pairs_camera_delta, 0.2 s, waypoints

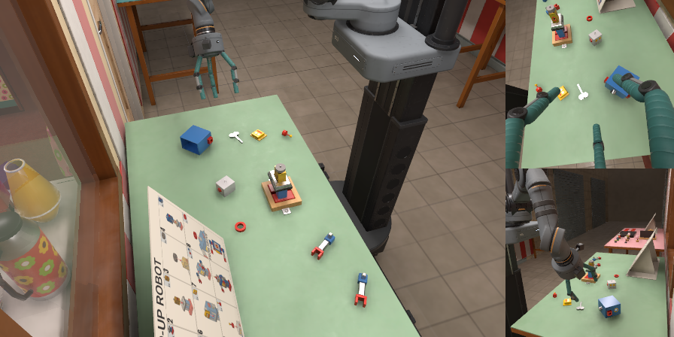R -117 -250 1283, 19 97 17, -70 25 -66, 116. Base. Camera 881, -3 -71 -71

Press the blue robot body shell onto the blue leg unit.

position x=-9 y=+9 z=+1 rotation rx=-10.4 ry=-6.0 rz=+7.6
